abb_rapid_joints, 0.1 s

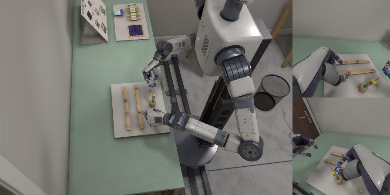R joints -22 17 -17 127 35 -51 26, 349 -34 198, -7 70 -71, 100 10 0, 3, tips 19 32 124, 16 56 125, 6 45 63, -10 43 56, -22 42 50. L joints -21 43 -19 124 35 -28 55, 381 132 191, 7 -74 -67, -99 -10 0, 20, tips 15 -22 124, 15 -71 125, 6 -43 74, -10 -40 66, -22 -39 59. Torso joints 895. Base. Camera 541 828 1388, -10 -55 -83, -99 14 3
T_ROB_R: MoveAbsJ [-21.9,16.5,-16.8,126.9,35.3,-51.0,26.4], vmax, fine, tool0;
T_ROB_R: g_MoveTo 3.0;
T_ROB_R: Set_thumb [18.7,32.4,124.3];
T_ROB_R: Set_index [16.0,55.6,125.4];
T_ROB_R: Set_middle [6.5,45.2,63.0];
T_ROB_R: Set_ring [-9.7,42.8,55.8];
T_ROB_R: Set_little [-21.8,41.6,50.4];
T_ROB_L: MoveAbsJ [-20.9,43.3,-19.4,123.7,35.0,-27.9,54.8], vmax, fine, tool0;
T_ROB_L: g_MoveTo 20.0;
T_ROB_L: Set_thumb [14.5,-22.2,124.3];
T_ROB_L: Set_index [15.2,-71.1,125.3];
T_ROB_L: Set_middle [6.5,-43.3,74.0];
T_ROB_L: Set_ring [-9.8,-40.2,66.0];
T_ROB_L: Set_little [-21.6,-38.6,59.1];
Set_torso [895.0];
Set_base [0.0,0.0,0.0];

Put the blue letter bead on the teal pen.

T_ROB_R: MoveAbsJ [-21.9,16.1,-17.1,126.9,34.8,-51.1,26.5], vmax, fine, tool0;
T_ROB_R: g_MoveTo 0.0;
T_ROB_R: Set_thumb [20.1,49.0,118.6];
T_ROB_R: Set_index [19.0,39.7,119.4];
T_ROB_R: Set_middle [6.4,44.4,63.5];
T_ROB_R: Set_ring [-9.9,43.1,55.7];
T_ROB_R: Set_little [-21.5,41.7,50.3];
T_ROB_L: Set_thumb [14.5,-22.4,124.3];
T_ROB_L: Set_index [14.7,-71.3,125.7];
T_ROB_L: Set_middle [6.4,-44.1,73.5];
T_ROB_L: Set_ring [-9.9,-39.5,66.1];
T_ROB_L: Set_little [-21.1,-38.3,58.7];
Set_base [0.0,0.1,0.0];
